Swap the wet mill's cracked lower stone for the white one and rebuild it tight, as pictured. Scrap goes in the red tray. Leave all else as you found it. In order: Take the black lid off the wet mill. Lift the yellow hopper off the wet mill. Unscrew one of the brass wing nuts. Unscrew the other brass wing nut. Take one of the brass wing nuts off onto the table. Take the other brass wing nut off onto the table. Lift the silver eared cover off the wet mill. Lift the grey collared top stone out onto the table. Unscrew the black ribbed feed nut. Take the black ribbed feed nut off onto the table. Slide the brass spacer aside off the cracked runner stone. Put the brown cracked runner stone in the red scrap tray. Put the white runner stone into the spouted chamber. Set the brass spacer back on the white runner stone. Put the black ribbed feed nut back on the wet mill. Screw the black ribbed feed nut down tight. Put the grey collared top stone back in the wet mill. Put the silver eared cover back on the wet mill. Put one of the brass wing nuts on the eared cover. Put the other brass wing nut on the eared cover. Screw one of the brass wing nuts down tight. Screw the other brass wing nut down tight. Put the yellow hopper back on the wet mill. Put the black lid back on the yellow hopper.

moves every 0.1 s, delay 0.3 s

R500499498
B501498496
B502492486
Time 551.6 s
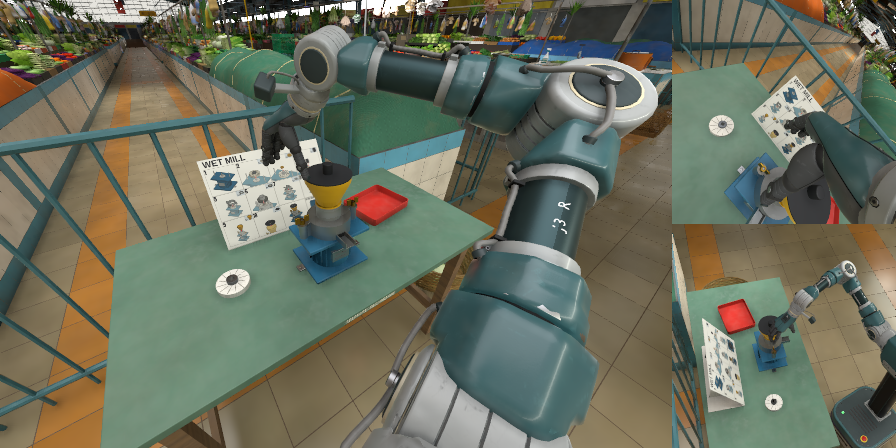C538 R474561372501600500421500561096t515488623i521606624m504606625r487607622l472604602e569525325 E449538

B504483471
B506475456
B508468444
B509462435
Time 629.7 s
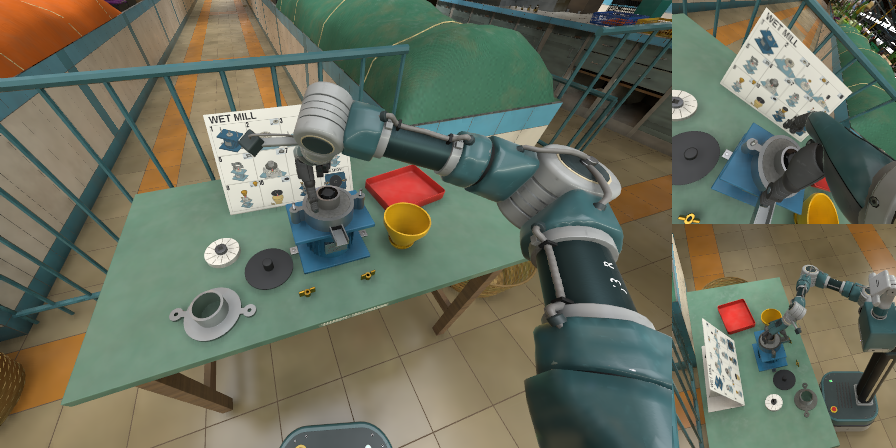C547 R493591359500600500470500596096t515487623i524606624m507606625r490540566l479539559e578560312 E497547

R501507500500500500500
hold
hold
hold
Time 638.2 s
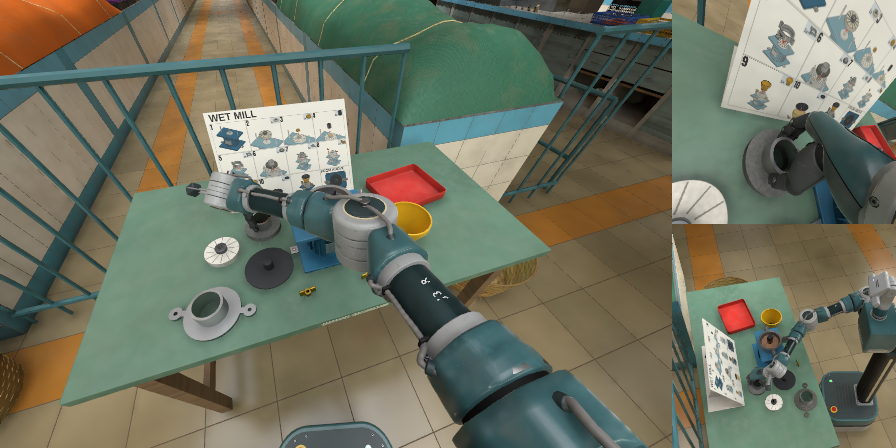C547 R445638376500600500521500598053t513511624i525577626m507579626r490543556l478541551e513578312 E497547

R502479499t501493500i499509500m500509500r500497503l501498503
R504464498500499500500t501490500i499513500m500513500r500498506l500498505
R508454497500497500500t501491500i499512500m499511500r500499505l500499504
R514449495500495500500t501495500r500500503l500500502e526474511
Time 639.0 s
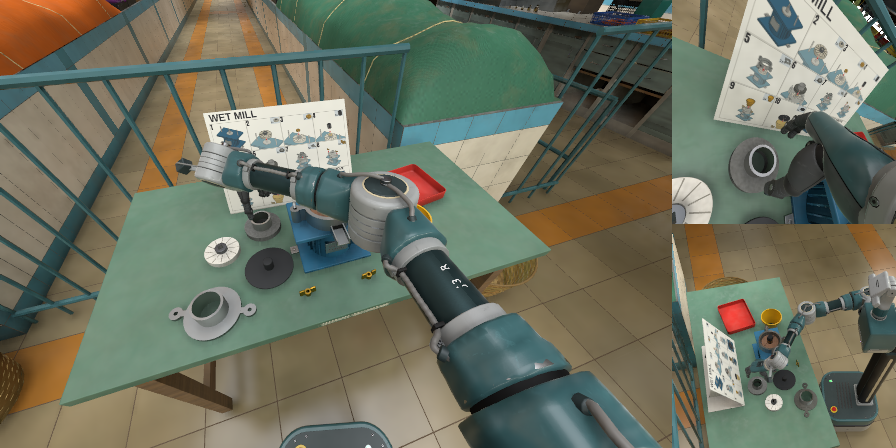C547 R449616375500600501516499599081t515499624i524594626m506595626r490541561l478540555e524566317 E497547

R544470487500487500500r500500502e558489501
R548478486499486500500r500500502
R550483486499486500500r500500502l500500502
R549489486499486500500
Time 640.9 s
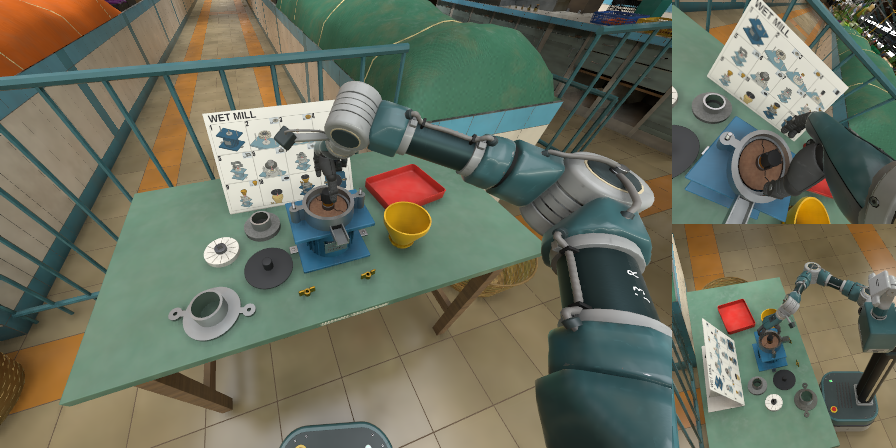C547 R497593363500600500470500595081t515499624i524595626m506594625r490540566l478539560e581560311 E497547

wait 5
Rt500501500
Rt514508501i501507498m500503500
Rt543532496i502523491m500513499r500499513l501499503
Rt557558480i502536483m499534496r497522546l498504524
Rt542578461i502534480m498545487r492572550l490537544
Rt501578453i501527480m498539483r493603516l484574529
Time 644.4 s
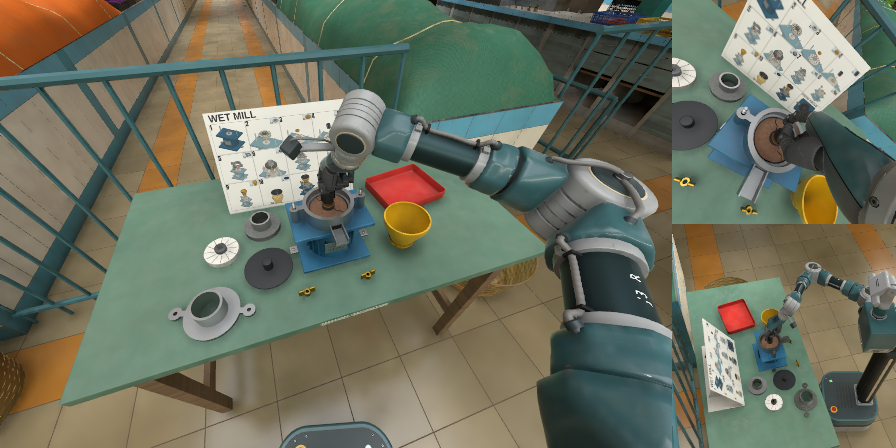C547 R501599352504599485470516594000t533578594i529610621m505540564r491538559l478537554e584561310 E497547

R502500486i499497502e505496497
R505499488i499496502e506496496
R508499490
R512500493i497494503
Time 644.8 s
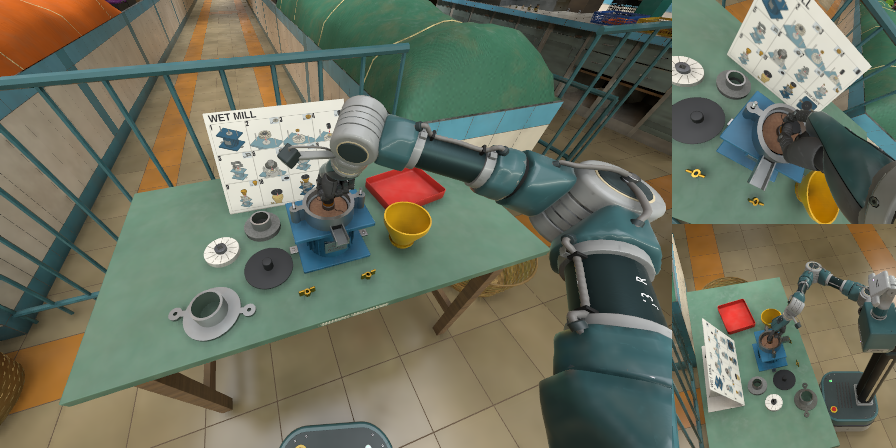C547 R501599347504599485470515594000t533578594i530614619m505540564r491538559l478537554e586561308 E497547

R515500497i497493503
R516500503
R514500508i496497501
R509500513i496498500
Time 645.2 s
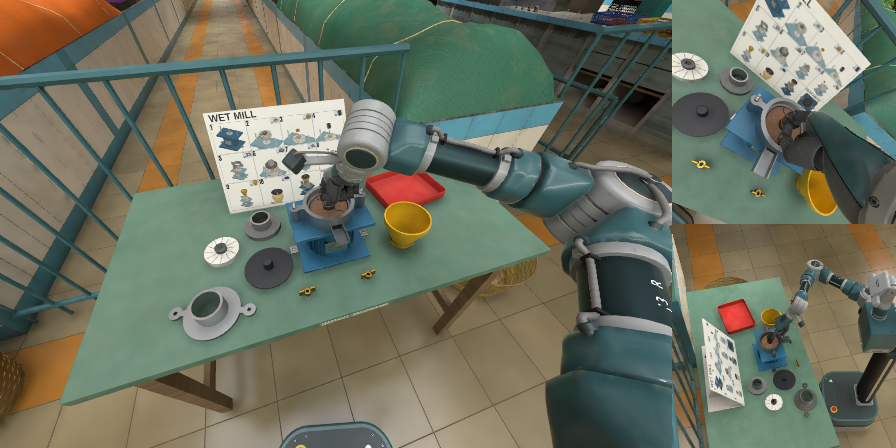C547 R505599344504599485469515594000t533578594i532611621m505540564r491538559l478537554e590561306 E497547

R504500515i496499500
R497499515
R491499513i500504499
R485499508i501504499
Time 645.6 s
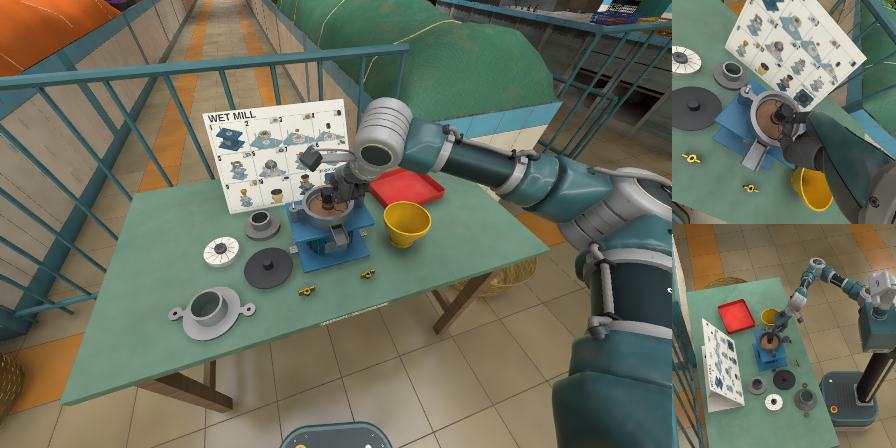C547 R510599348504599485469516594000t533578594i527603623m505540564r491538559l478537554e592561305 E497547

R483499503i501504499
R483499496i502504499
R483499490i506505498
R486499484i508502499
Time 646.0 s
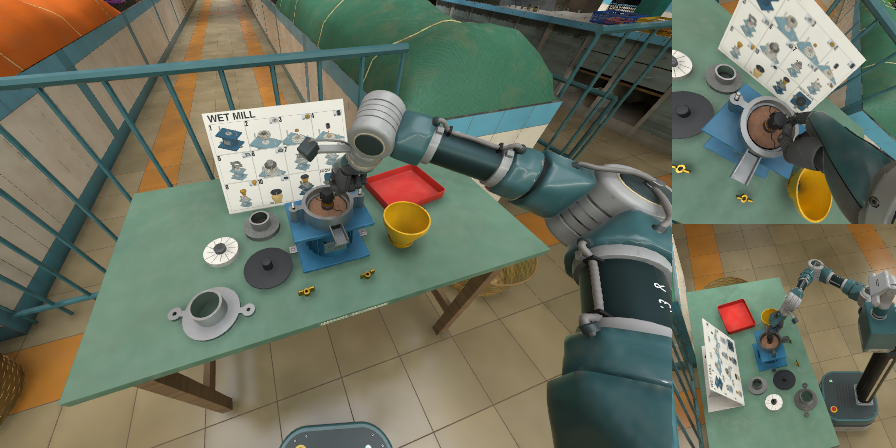C547 R506599353504599485470516594000t533578594i523605623m505540564r491538559l478537554e587561308 E497547

R491499481i508498501
R499499480i505496502
R507500483i503495502
R512500488i501493503e513497492
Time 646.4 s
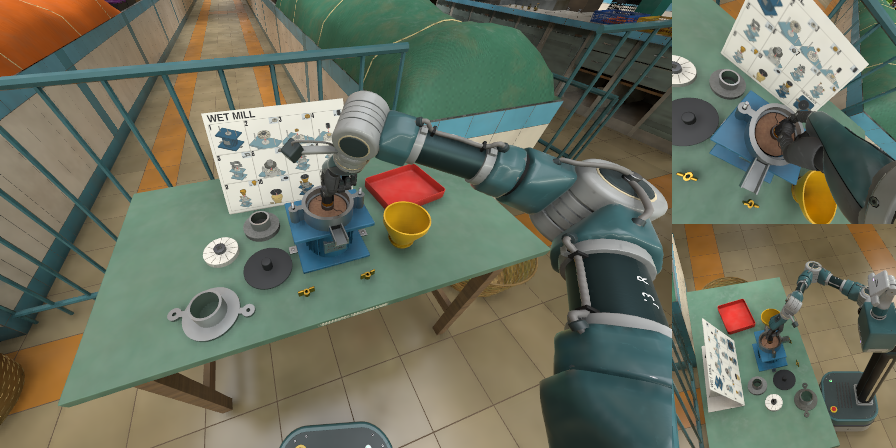C547 R501598349504599485471516594000t533578594i528617618m505540564r491538559l478537554e585561309 E497547

R515500494i499492503
R516499500i498493503
R515500506i497494502
R510500512i497497501
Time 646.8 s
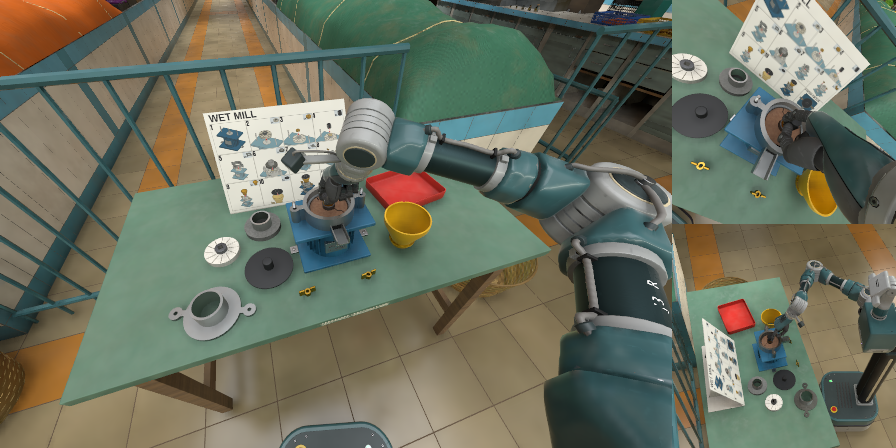C547 R505598344504599485469515594000t533578594i535611620m505540564r491538559l478537554e590560306 E497547

R505500515i496499500
R498499515
R493499514i497505499
R487499510i497507499
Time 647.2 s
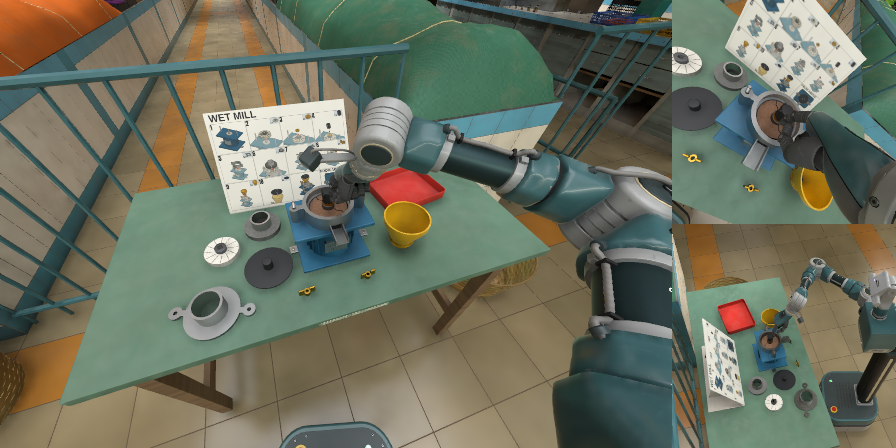C547 R509598347504599485469516594000t533578594i533603623m505540564r491538559l478537554e592561305 E497547

R482499506i498507498
R481499499i500505498
R481499492i501507497
R485499485i503504499
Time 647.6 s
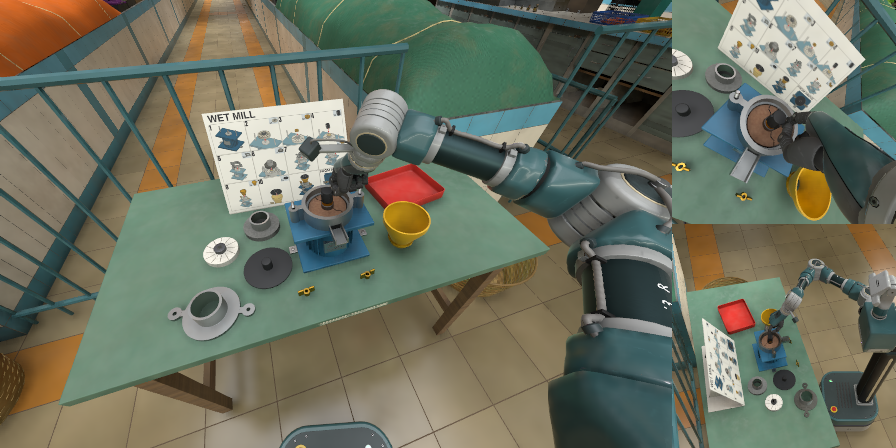C547 R507598353504599485470516594000t533578594i525604624m505540564r491538559l478537554e587561308 E497547

R490499481
R497499480i504497501
R504499481i503494503
R511499486i503492503
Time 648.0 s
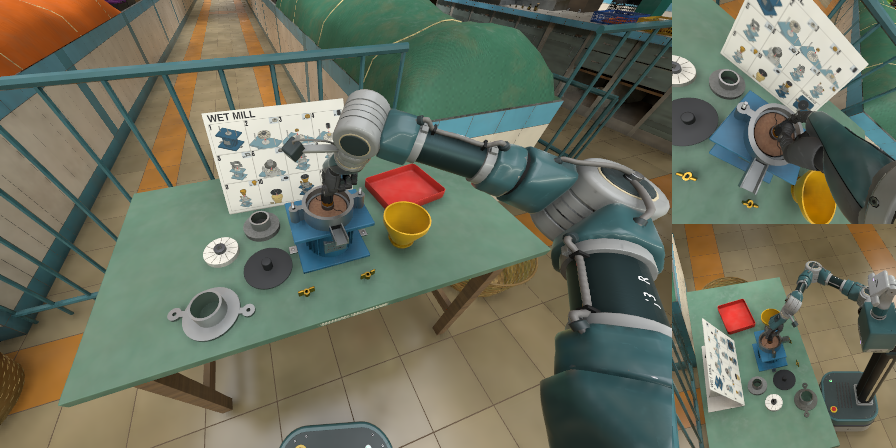C547 R501598349504599485471516594000t533578594i525619617m505540564r491538559l478537554e585561308 E497547

R516500492i501493503
R517500499i498492503
R516500505i496493503
R513501512i493495503e506496496
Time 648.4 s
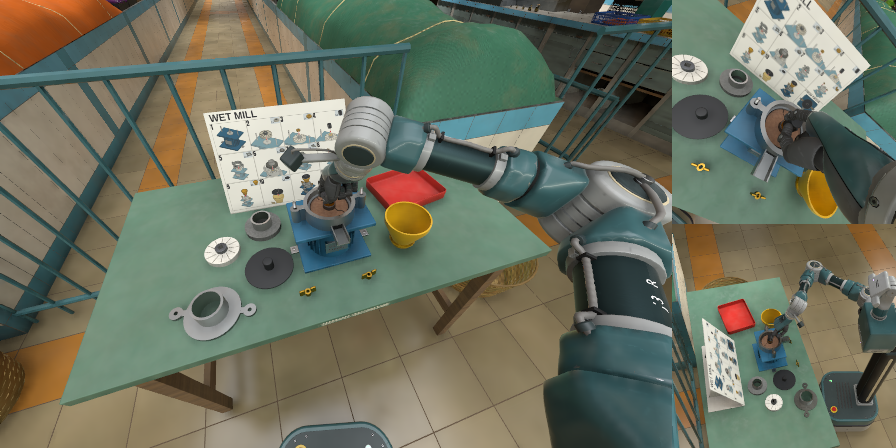C547 R504598344504599485469515594000t533578594i533616618m505540564r491538559l478537554e590561306 E497547

R507501515i495497502e501497499
R500500515i497498501
R493499514i496501500
R488499510i497504499
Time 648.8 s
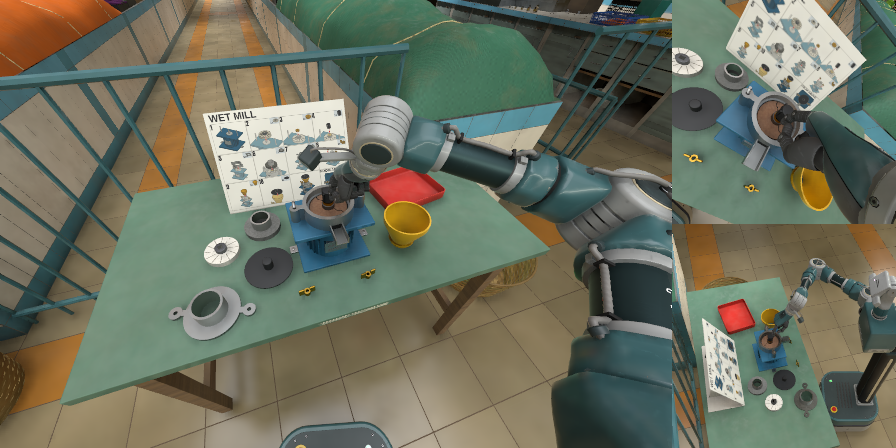C547 R509598347504599485469516594000t533578594i531605623m505540564r491538559l478537554e592560305 E497547

R484500506i498506498
R482500499i501508497
R481499493i504508497
R484499486i506505498
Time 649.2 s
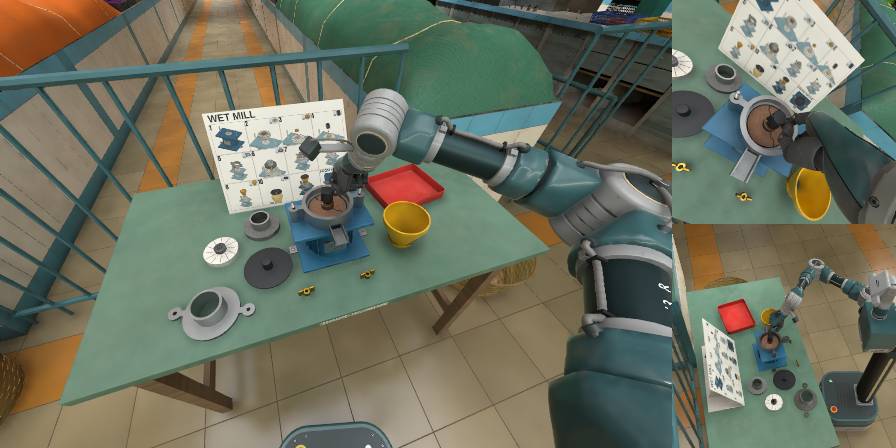C547 R506598353504599485470516594000t533578594i524603624m505540564r491538559l478537554e587561307 E497547

R488498482i506500500
R496498480i505497501
R503499481i503496502
R511500485i502495502
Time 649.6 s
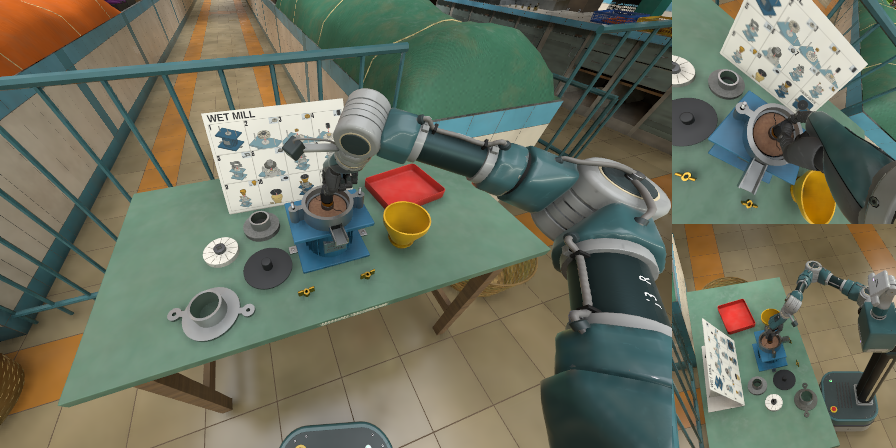C547 R501598349504599485471516594000t533578594i527617618m505540564r491538559l478537554e585560309 E497547

R514500490i499494503
R515500496i498493503
R513500500i495493503
R511501503i493493503
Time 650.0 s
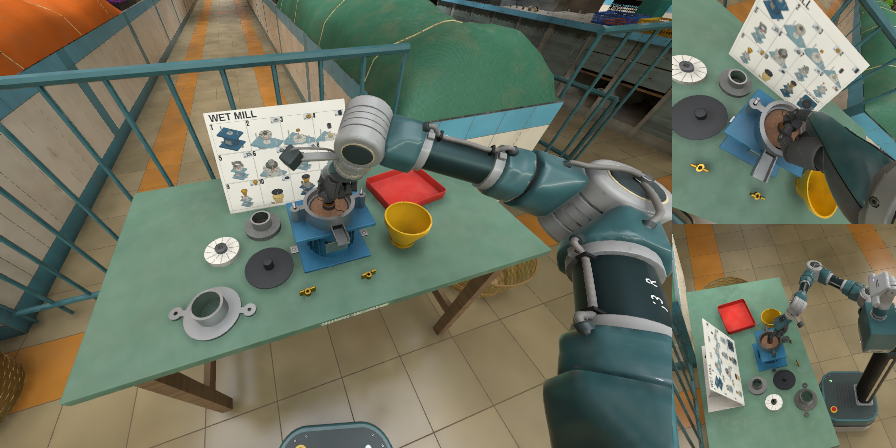C547 R504598344504599485469515594000t533578594i534614619m505540564r491538559l478537554e589561307 E497547

R505500502i495497502
R500497498i498501500
R497494494i500503499
R497488494i501503499
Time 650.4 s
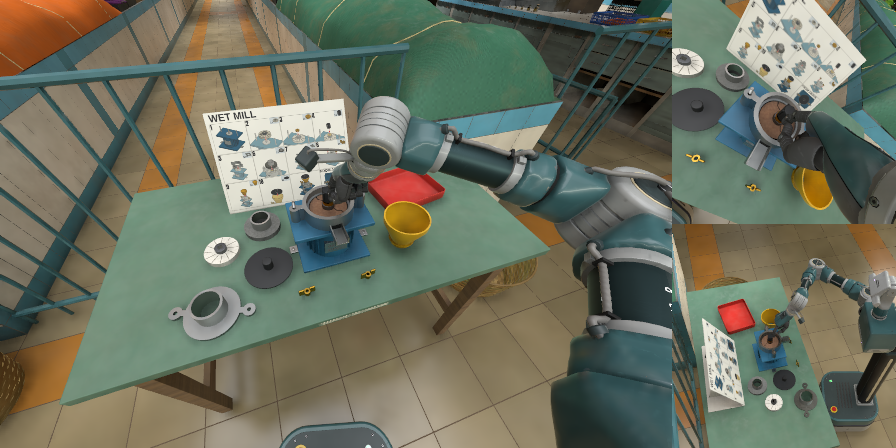C547 R508598345504599485470516594000t533578594i528606623m505540564r491538559l478537554e592561305 E497547

R498483498i501502499
R495485506502500500500e495490503
R490493514504500501500
R483499524506500502500
